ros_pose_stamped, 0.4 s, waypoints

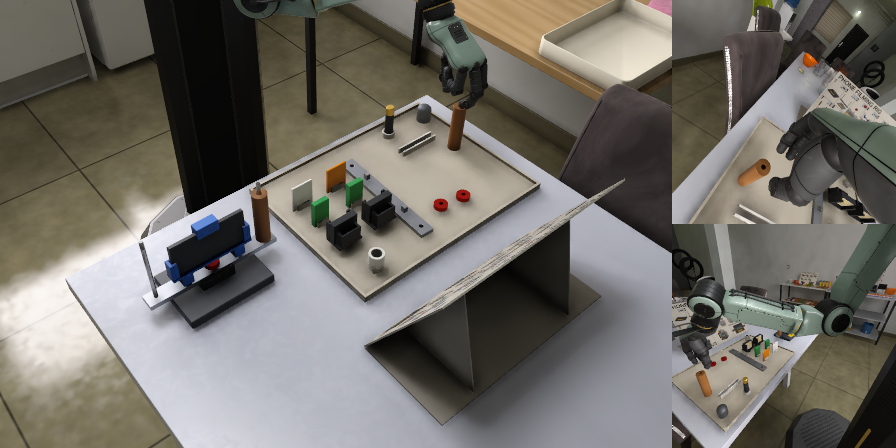R 234 573 926, -2 -2 -100, 82 57 -3, 39, tips 19 27 148, 31 85 150, 8 85 150, -13 48 80. Base. Camera 1455 265 1778, -70 3 -71, 4 100 1
pose: {position: {x: 0.2336, y: 0.5732, z: 0.9255}, orientation: {x: -0.465, y: -0.885, z: 0.015, w: 0.002}}
gripper: {position: 0.0393}
thumb: {thumb_x: 0.0189, thumb_y: 0.0268, thumb_z: 0.1482}
index: {index_x: 0.0305, index_y: 0.0850, index_z: 0.1497}
middle: {middle_x: 0.0078, middle_y: 0.0853, middle_z: 0.1497}
ring: {ring_x: -0.0135, ring_y: 0.0482, ring_z: 0.0795}
base: {forward: 0.0000, left: 0.0000, turn_left: 0.000}

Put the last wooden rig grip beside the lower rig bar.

pose: {position: {x: 0.2229, y: 0.5878, z: 0.9102}, orientation: {x: -0.464, y: -0.886, z: 0.012, w: 0.006}}
gripper: {position: 0.0396}
thumb: {thumb_x: 0.0191, thumb_y: 0.0267, thumb_z: 0.1482}
index: {index_x: 0.0305, index_y: 0.0846, index_z: 0.1498}
middle: {middle_x: 0.0078, middle_y: 0.0846, middle_z: 0.1497}
ring: {ring_x: -0.0135, ring_y: 0.0481, ring_z: 0.0796}
base: {forward: 0.0001, left: 0.0000, turn_left: 0.000}
